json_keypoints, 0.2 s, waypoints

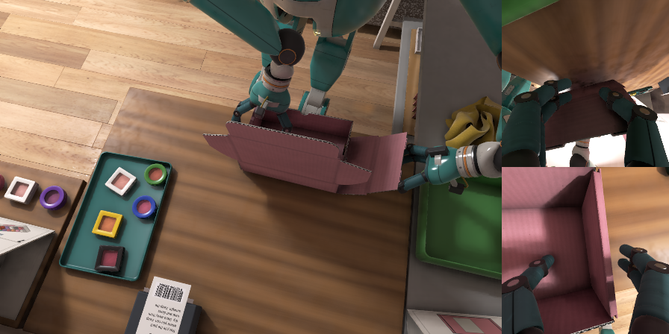R 441 56 34, 38 -6 -92, 9 -99 10, 97, tips 0 -56 146, 12 58 147, -12 58 147. L 413 363 71, 16 -69 -71, 97 -3 25, 40, tips 0 29 145, 12 -28 147, -12 -28 146. Base. Camera 822 241 817, -34 -19 -92, -46 89 -1
{"right": {"points": [395.4, 63.2, 144.4, 435.6, 114.2, 27.8, 446.3, -1.7, 39.5], "thumb": [0.0, -56.4, 145.6], "index": [11.5, 57.6, 146.7], "middle": [-11.5, 57.7, 146.6]}, "left": {"points": [394.3, 445.2, 156.0, 442.4, 361.8, 78.2, 383.9, 363.8, 63.4], "thumb": [0.0, 29.3, 145.1], "index": [11.5, -28.3, 146.5], "middle": [-11.5, -28.0, 146.4]}, "base": [0.0, 0.0, 0.000]}

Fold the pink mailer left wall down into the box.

{"right": {"points": [395.4, 65.5, 129.7, 435.5, 118.1, 12.6, 446.2, -2.0, 25.0], "thumb": [0.0, -61.0, 145.2], "index": [11.5, 58.0, 146.6], "middle": [-11.5, 58.1, 146.5]}, "left": {"points": [391.4, 448.9, 158.5, 438.7, 365.2, 80.6, 380.6, 367.7, 65.8], "thumb": [0.0, 29.3, 146.1], "index": [11.5, -28.2, 146.6], "middle": [-11.5, -28.0, 146.9]}, "base": [-0.1, 0.4, 0.000]}
